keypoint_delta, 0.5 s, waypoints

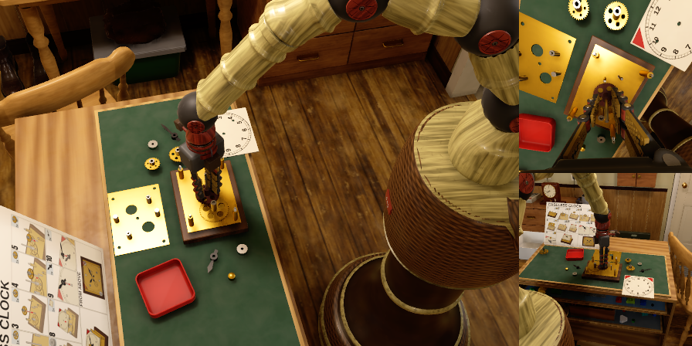R -99 1134 738, 1 100 0, 76 -1 66, 25. Base. Camera 1220, 2 82 57, 100 -3 0

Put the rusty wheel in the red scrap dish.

R501504500519500516481500484 B500500500
